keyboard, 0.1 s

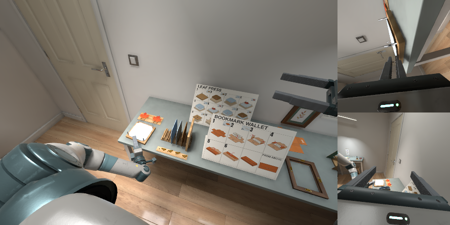R 375 258 394, -78 10 62, 62 0 78, 128. L -234 790 556, -35 10 93, -7 99 -13, 13. Base. Camera 833, 0 70 72, 100 0 0

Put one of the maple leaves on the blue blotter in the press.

L> r4
